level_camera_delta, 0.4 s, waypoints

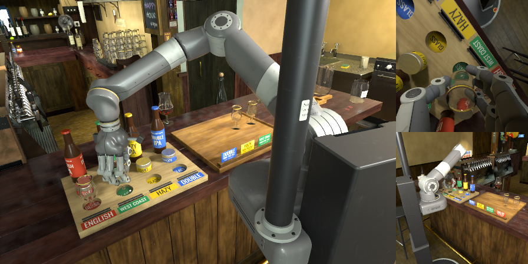R -285 523 724, 0 100 0, -16 0 -99, 50, tips 0 -38 176, 30 16 178, 0 36 178, -30 18 178. Base. Camera 622, -2 46 89, 100 4 0

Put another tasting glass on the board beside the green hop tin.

R501514500500500500485t500510498i500495498m500497499r500494498 B500500500
